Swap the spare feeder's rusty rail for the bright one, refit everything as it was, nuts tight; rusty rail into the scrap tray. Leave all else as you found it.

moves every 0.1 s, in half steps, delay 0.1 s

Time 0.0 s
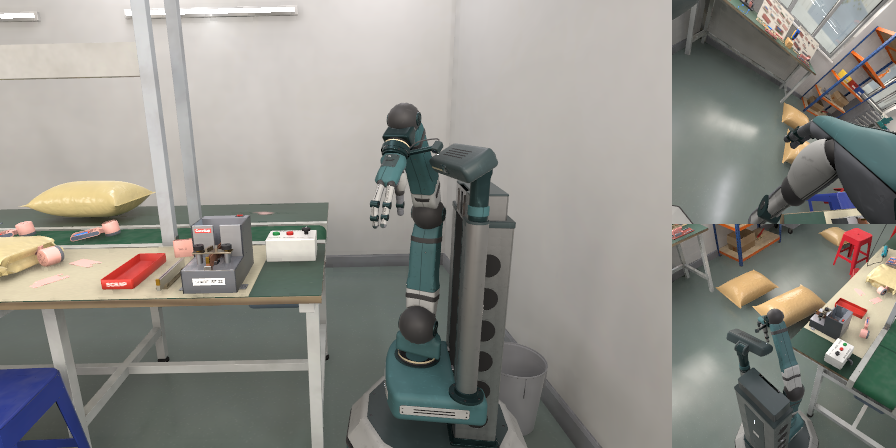C515 R530555470500600500452500412096t515488623i521606624m504606625e567572547

hold
R500496500
R500488500e500488500
R500478500e501476501
R500468500e503464503
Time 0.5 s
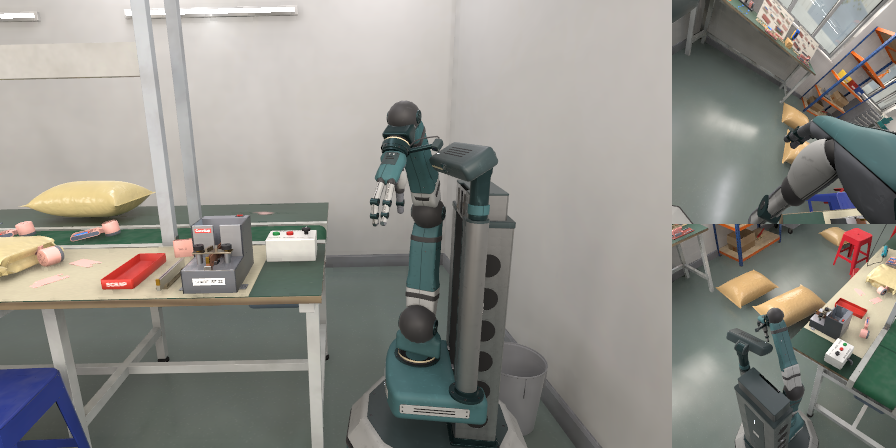C515 R530553470500600500452500412096t515488623i521606624m504606625e567571547

R500458500e500458500
R500448500e497454494
R500444500e494454489
R500450500e497456494
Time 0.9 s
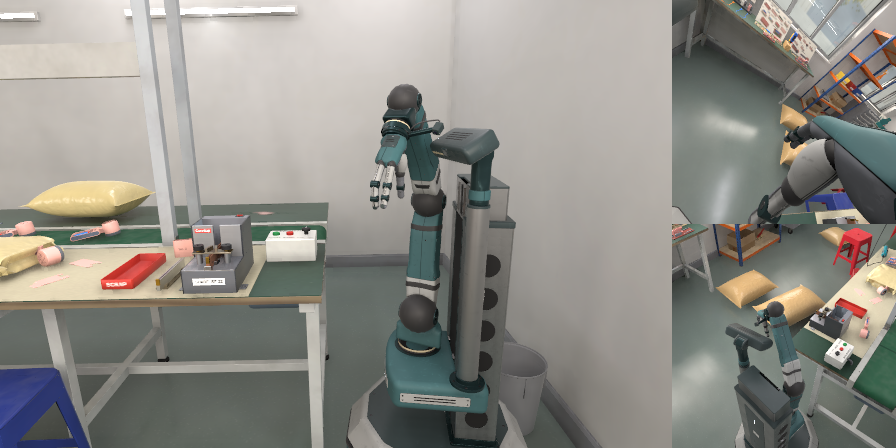C515 R530543470500600500452500412096t515488623i521606624m504606625e567562546

R500458500e500458500
R501458501e501458501
R500458500e500458500
R500460500e501458501
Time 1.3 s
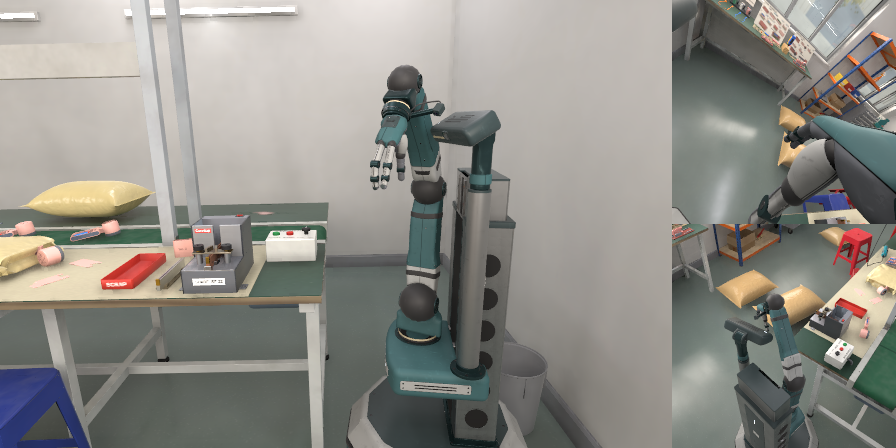C515 R530533470500600500452500412096t515488623i521606624m504606625e566552545

R500460500e501458501
R500458500e500458500
R500458500e500458500
R500460500e501458501
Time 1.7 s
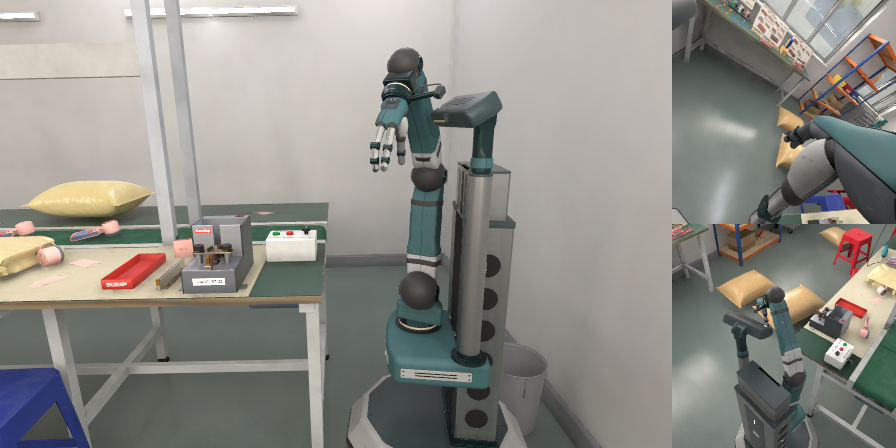C515 R530524470500600500452500412096t515488623i521606624m504606625e566543545

R499456501e500458500
R500456500e500458500
R500460500e501458501
R501460501e501458501
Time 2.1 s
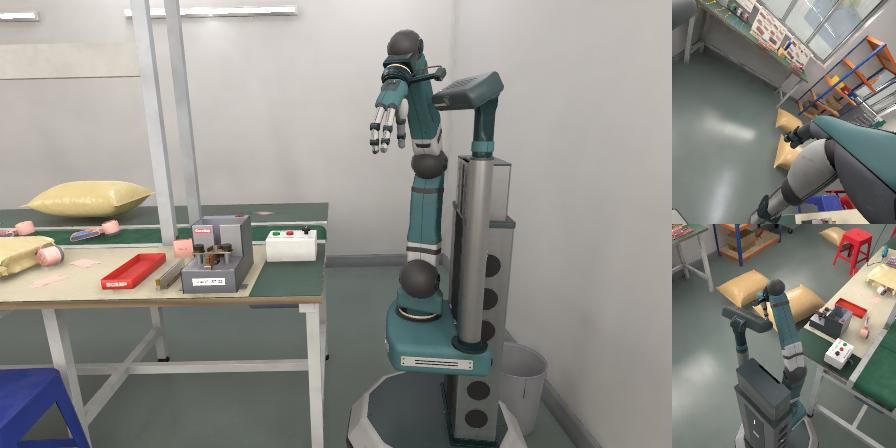C515 R530515470500600500452500412096t515488623i521606624m504606625e566534545

R500458500e500460500
R500464500e501460504
R500476500e507464513
R500486500e506478509
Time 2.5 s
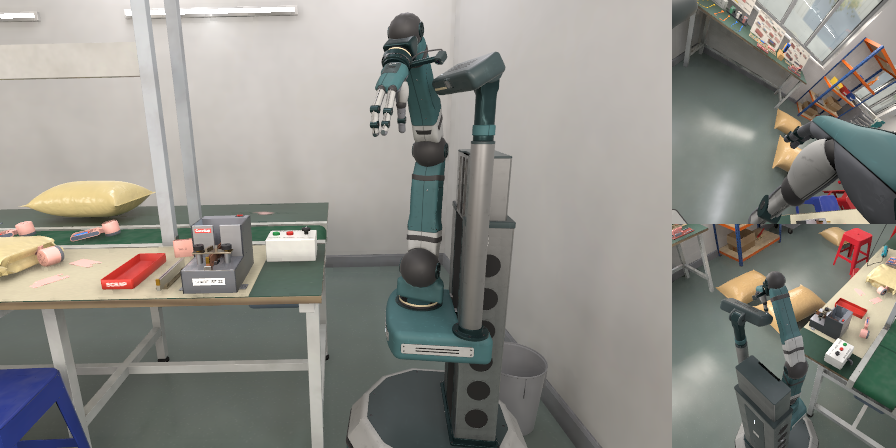C515 R530507470501600500452500412096t515488623i521606624m504606625e567525546

hold
hold
hold
hold
hold
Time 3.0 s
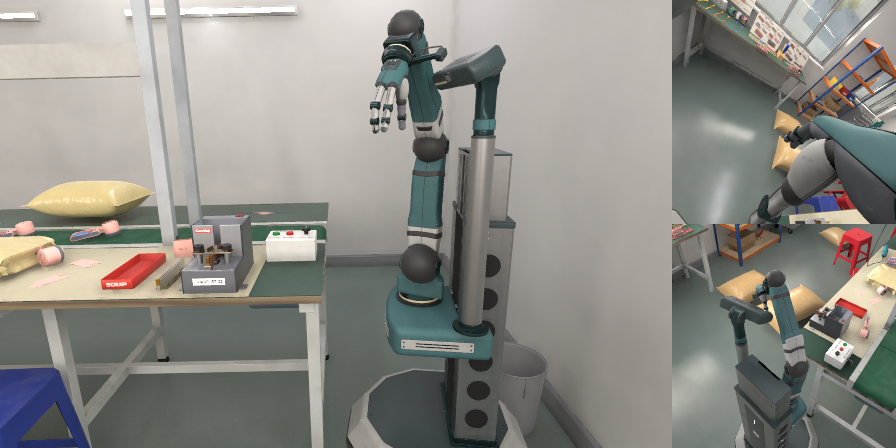C515 R530506470500600500452500412096t515488623i521606624m504606625e567523547

B500500501
B500500505
B500500512
B500500519
B500500524
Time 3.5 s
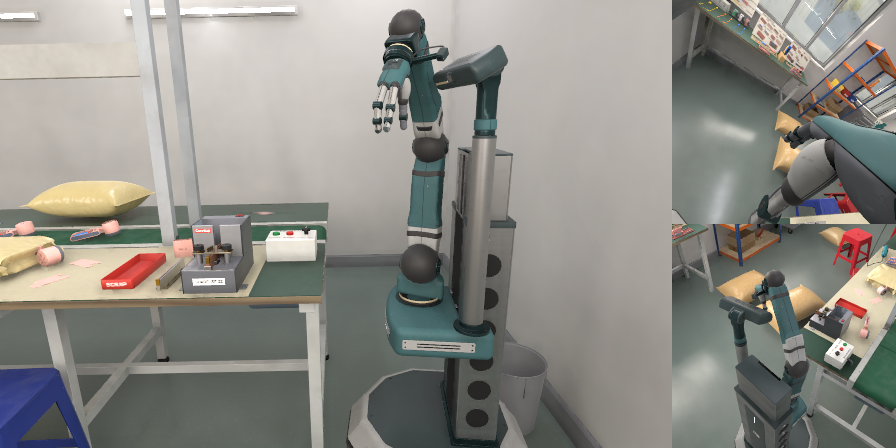C515 R531506469500600500454500411096t515488623i521606624m504606625e567523547

B500500530
B500500535
B500500541
B500500546
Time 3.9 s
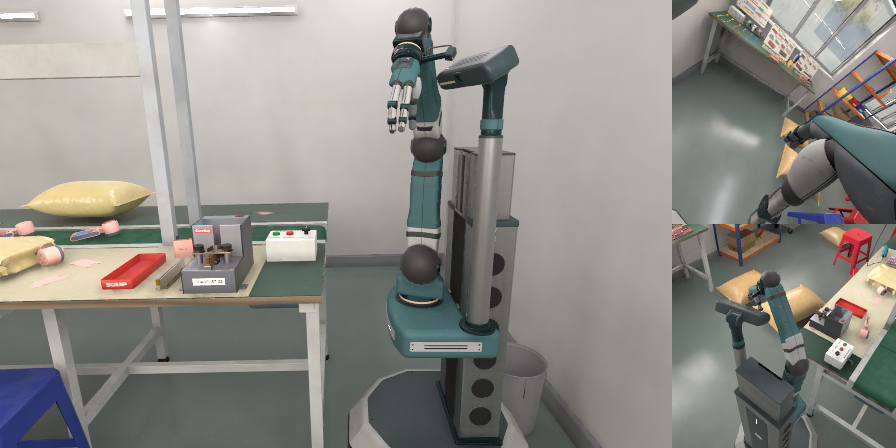C515 R537506465500600500462500407096t515488623i521606624m504606625e566522546

B500500552
B500500556
B500500560
R501500501 B500500565
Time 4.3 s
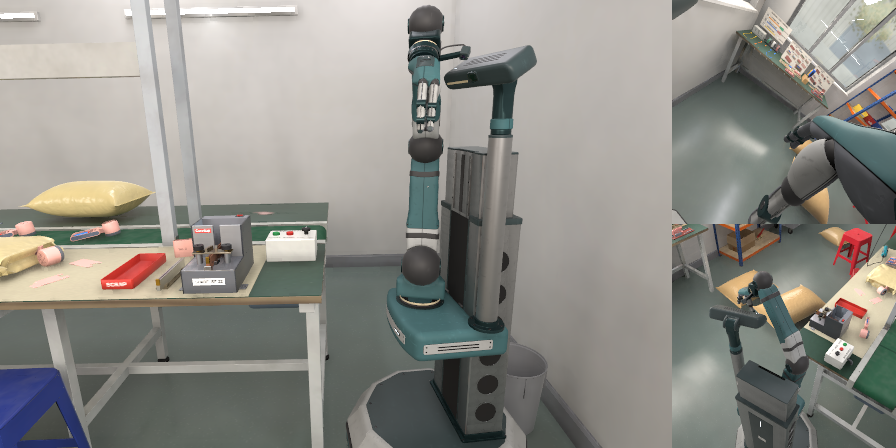C515 R548506460501600500478500403096t515488623i521606624m504606625e563522545

B500500569
B500500572
B500500575
B500500578
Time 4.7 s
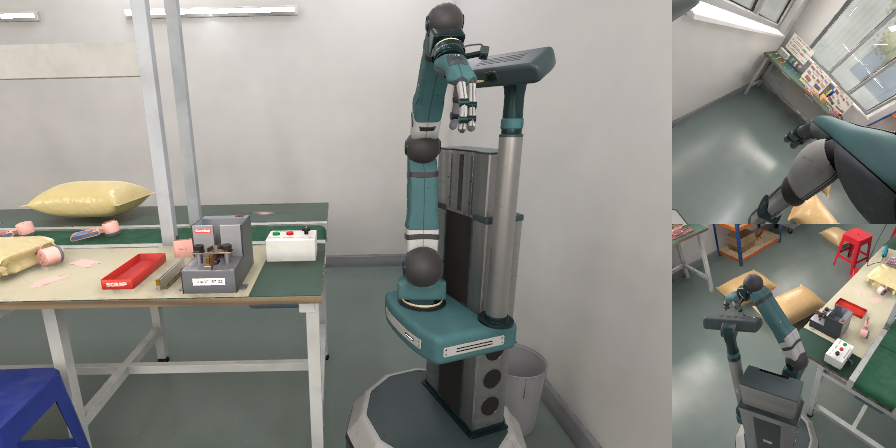C515 R564506456501600500499500400096t515488623i521606624m504606625e560523542

B500500581
B500500582
B500500584
B500500585
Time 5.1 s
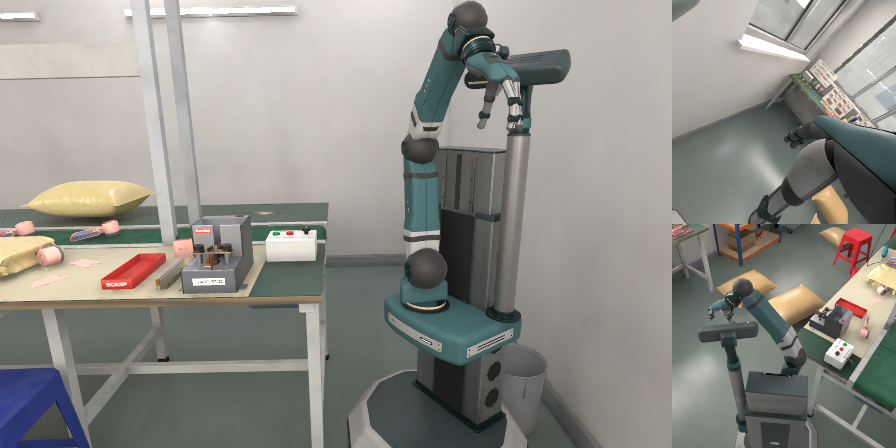C515 R582506456501600500523500403096t515488623i521606624m504606625e558523539

B500500586
B500500586
B500500585
B500500585
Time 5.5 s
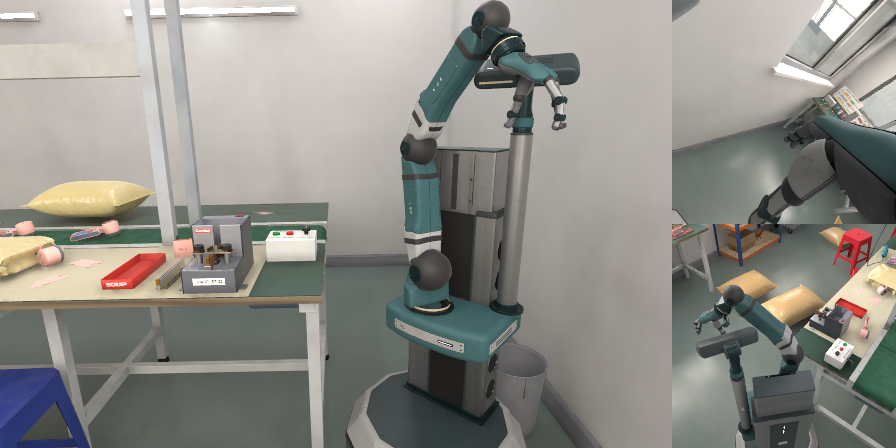C515 R601506460500600500547500412096t515488623i521606624m504606625e556523534

B500500584
B500500583
B500500580
B500500578
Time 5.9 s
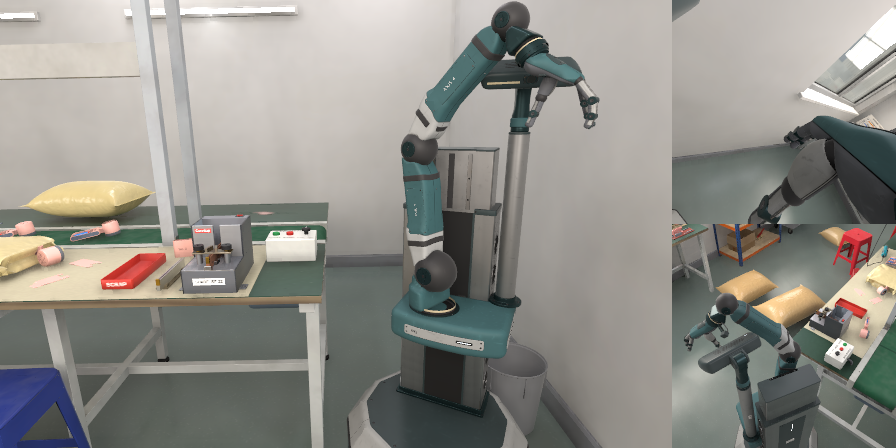C515 R617506469500600500568500426096t515488623i521606624m504606625e556523530

B500500576
B500500572
B500500568
B500500565
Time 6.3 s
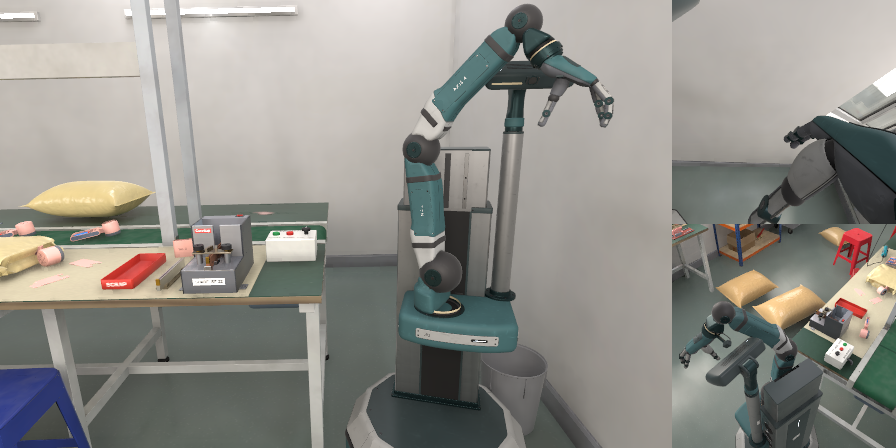C515 R630506480500600500583500443096t515488623i521606624m504606625e556523525

B500500560
B500500555
B500500551
B500500546
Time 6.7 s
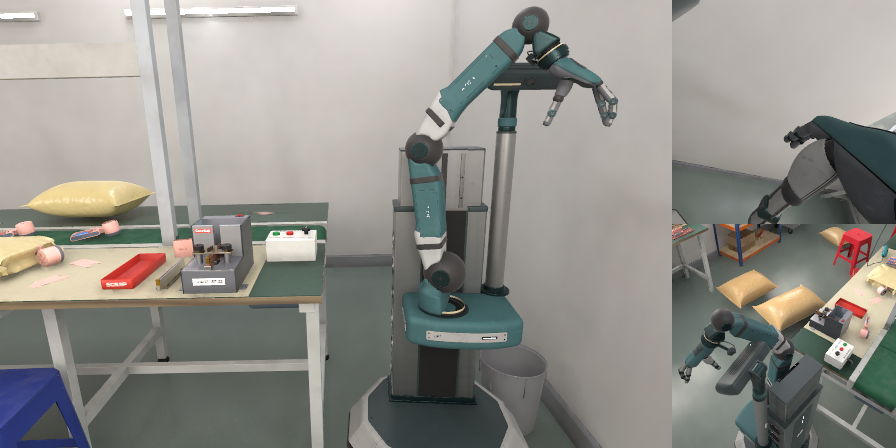C515 R638506491500600501591500459096t515488623i521606624m504606625e558523522

B500500540
B500500535
B500500529
B500500523
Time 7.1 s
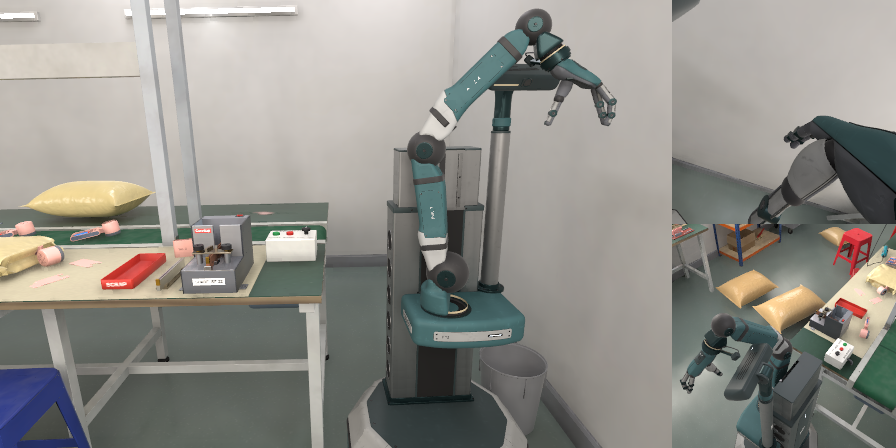C515 R642506499500600501595500470096t515488623i521606624m504606625e559523520

B500500517
R500500497 B500500511
hold
R500500500 B501500497
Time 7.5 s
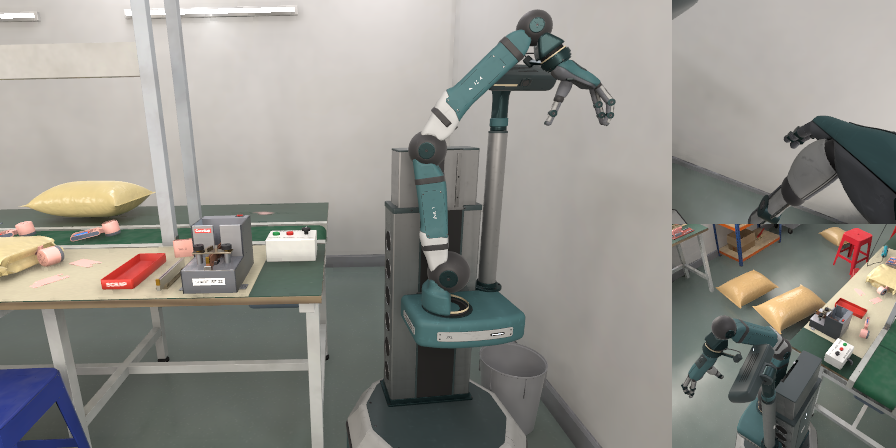C515 R643506502500600500597500474096t515488623i521606624m504606625e559523519

B505500488
B509500477
B513500467
B516499457
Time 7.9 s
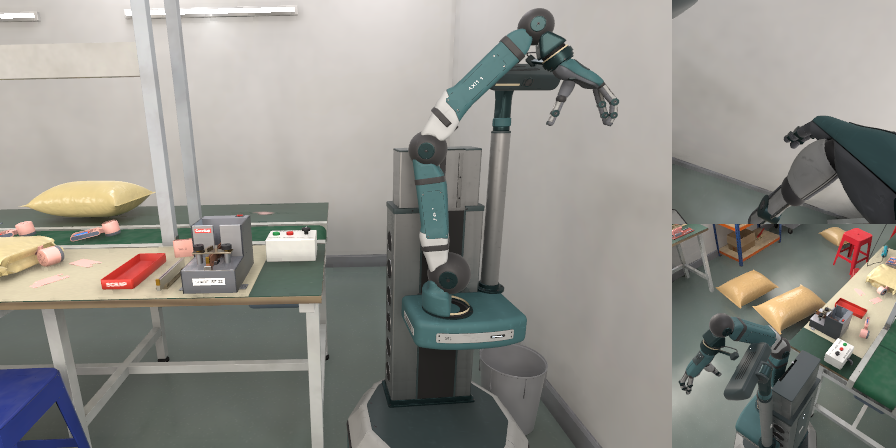C515 R642506496500600500595500470096t515488623i521606624m504606625e559523518

B519499449
R499500499 B523499442
R499500499 B526498435
B527498428
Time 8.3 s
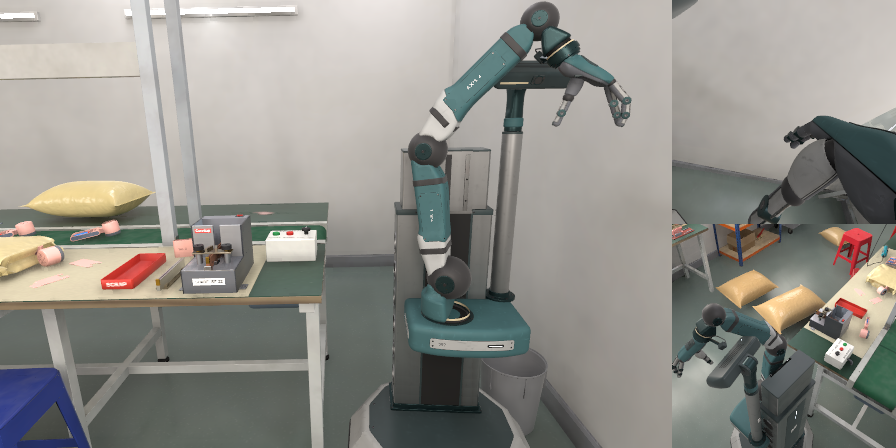C515 R636506477500600500589500455096t515488623i521606624m504606625e558523512

B529498426
B530498423
B531498420
B531497419
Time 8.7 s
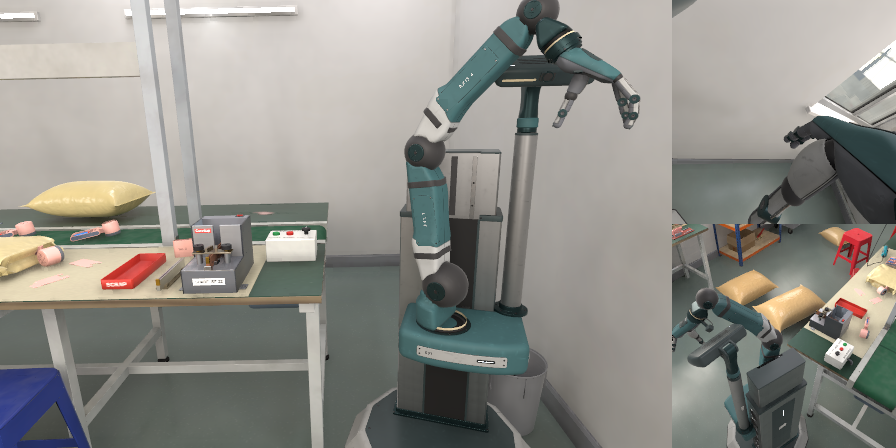C515 R622506451500600500577500436096t515488623i521606624m504606625e554523504

B531497421
B530498424
B529498429
B527498431
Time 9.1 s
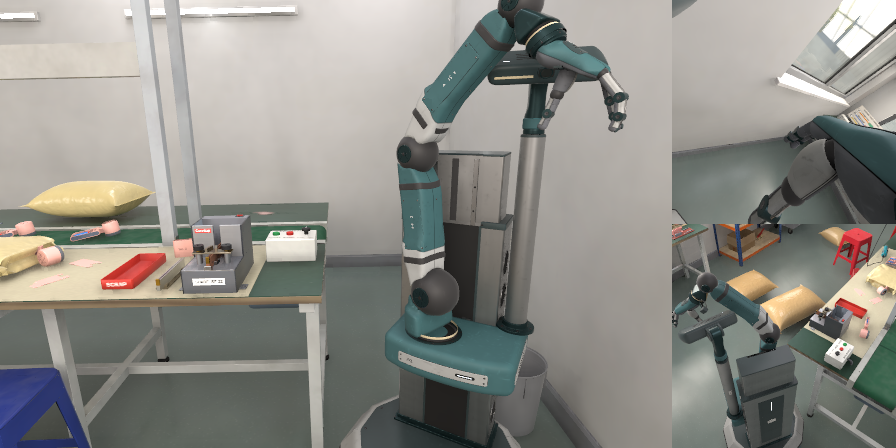C515 R602506429500600500559500420096t515488623i521606624m504606625e548523496

B524498437
B521498445
B518499453
B515499462
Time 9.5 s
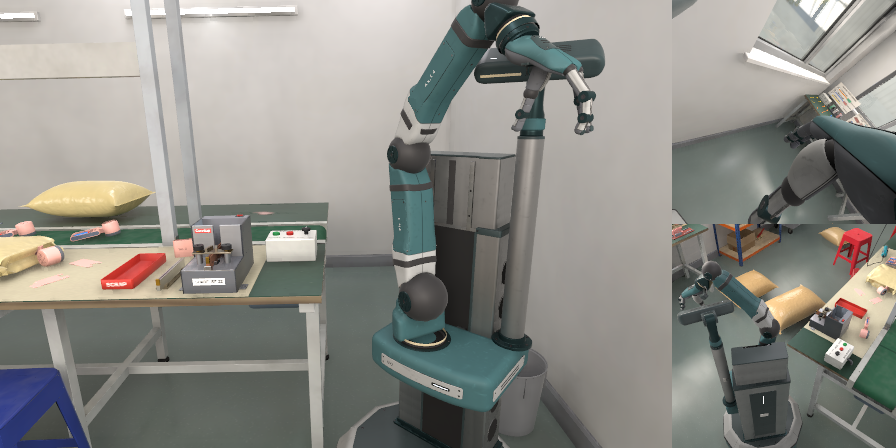C515 R583506415500600500543500410096t515488623i521606624m504606625e542523491

B512499470
B508499480
B504499490
R501500501
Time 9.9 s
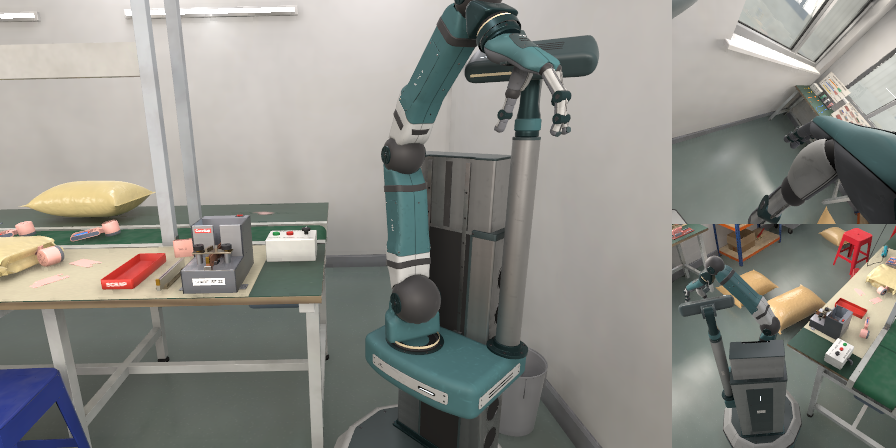C515 R574506410500600500536500407096t515488623i521606624m504606625e539523489

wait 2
B500500500
Rm500497500
Ri498500500m500480498
Ri496500500m500453483
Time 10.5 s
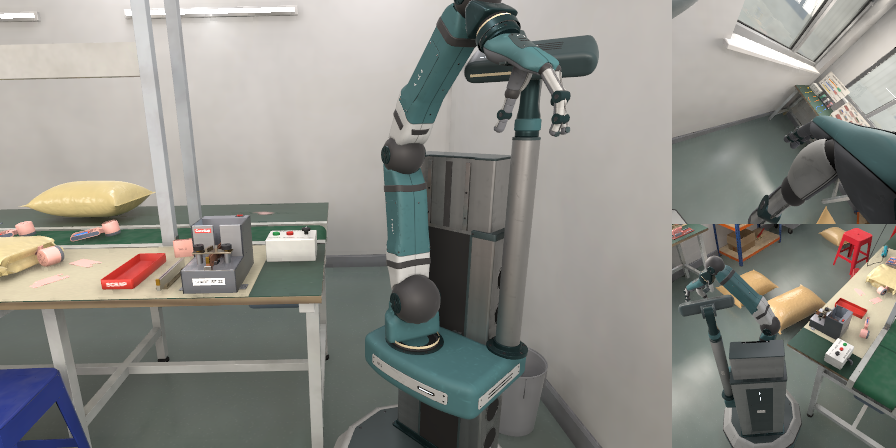C515 R574506410500600500536500407096t515488623i521606624m504606625e539523489

Ri495500500m502444459
Rm502460454
Ri498500500m502484467
hold
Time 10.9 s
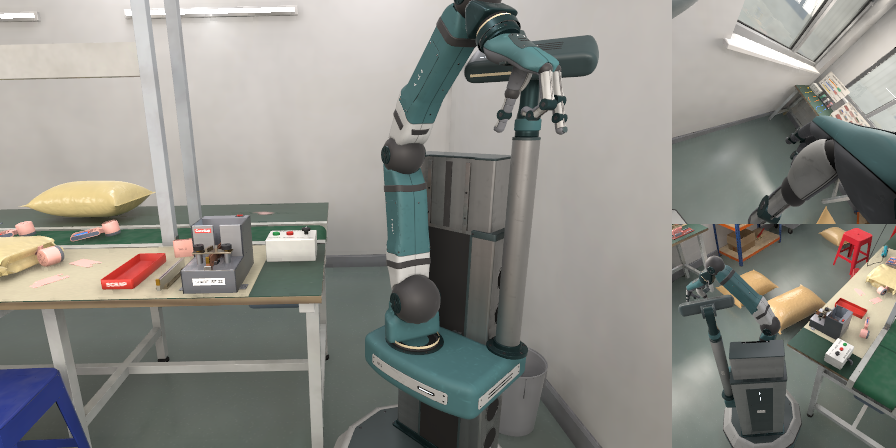C515 R574506410500600500536500407073t515488623i516605624m506547589e539523489

Rm500499495
Rt500502501i499498501
R490500490504504501500t500512501i499489501m500500499
R479498476507512504500i500489501
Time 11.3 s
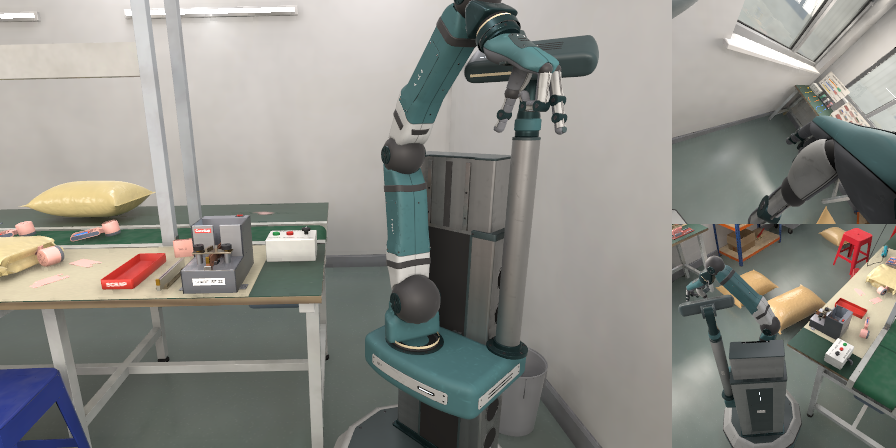C515 R574506410500600500536500407071t515488623i516605624m506543574e539523489

R458502454508520503500t500512501i500487501
R431508439510530504500t500507499i500488500
R411514433508534506500t500506499i500488500
R401516437507534504500t500509500i500489500
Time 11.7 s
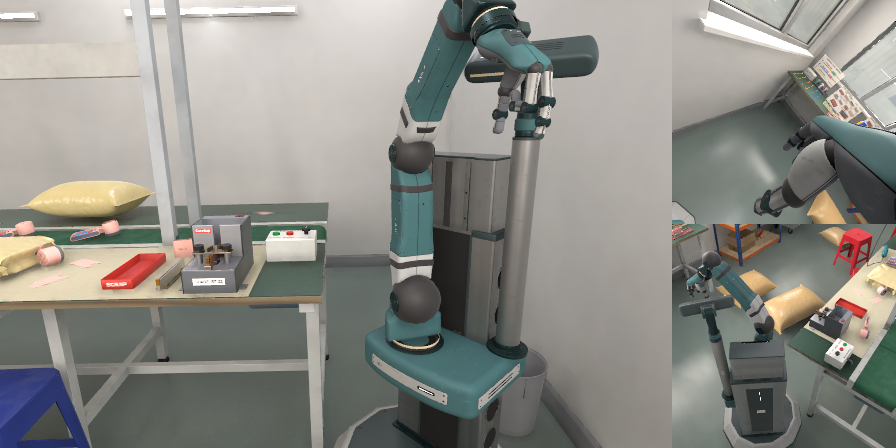C515 R565506402499600507522507403049t515502625i515589626m506543574e543521481

R394518447504534504500t500511500i500488500
R389520455503534503500t500510500i500488500
R386520464503534503500t500509500i500494500
R383520472501532504500t500509500i500495500
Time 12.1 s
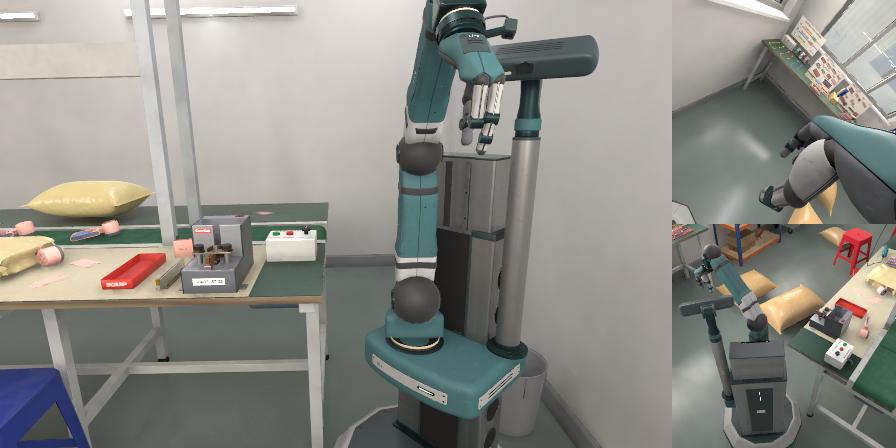C515 R545510390500599511497511401031t515513625i515574626m506543574e545521474

R380522481500530503500t500509500
R378524491500530503500t501505499i501490498
R378524499500530503500t500501500i500499500
R378524508499530504500t500508498i500492498
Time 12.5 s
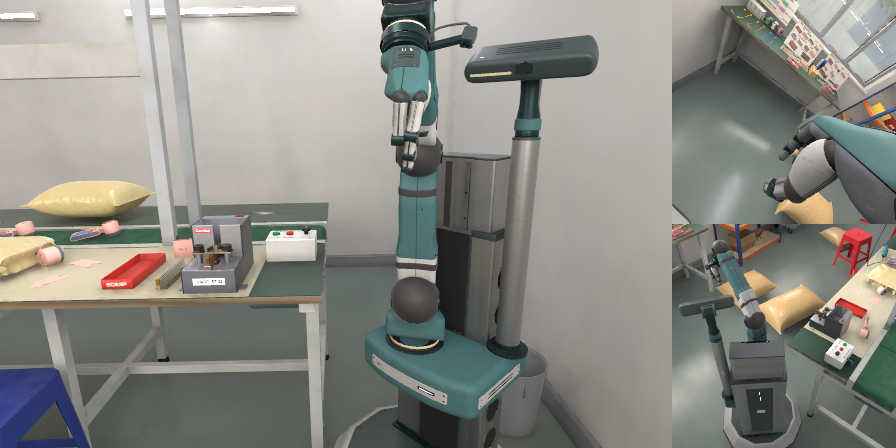C515 R522515386501599513474513404018t515523625i516568625m506543574e544521470

R380524518499530504500t499500500i499504501
R382524526499528504500t500501500
R385526532499528504500
R388526540499528504500
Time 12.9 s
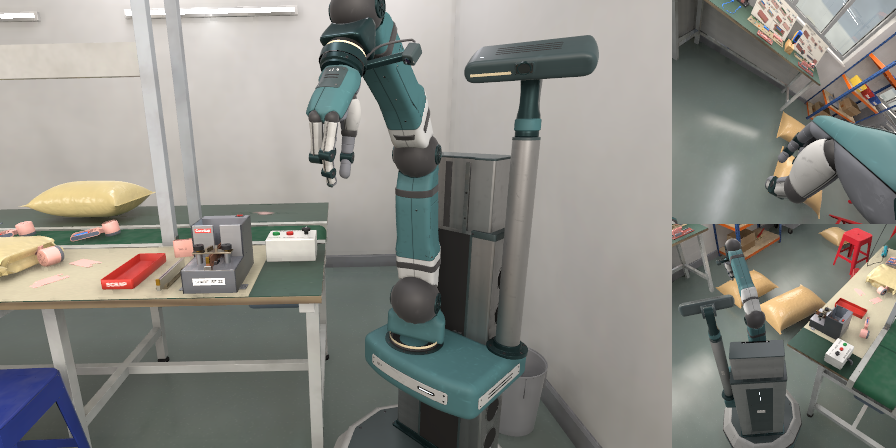C515 R499520388503599512454512412015t515525624i515567625m506544574e543521468

R389526547499528504500
R394526555500526506500
R398528562499526507500
R402528569499526507500
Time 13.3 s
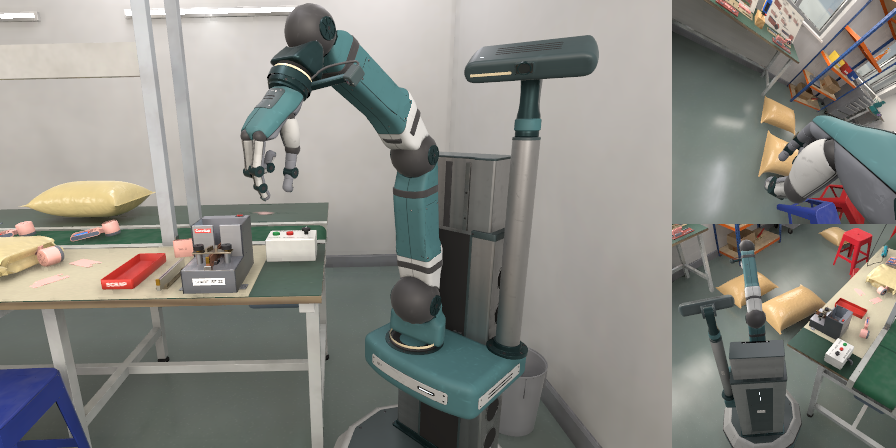C515 R477526396503599511436510423016t515525624i515569626m506544574e541521469

R408526574499526507500
R410528577500528506500
R417528584500526506500
R422528589499526507500
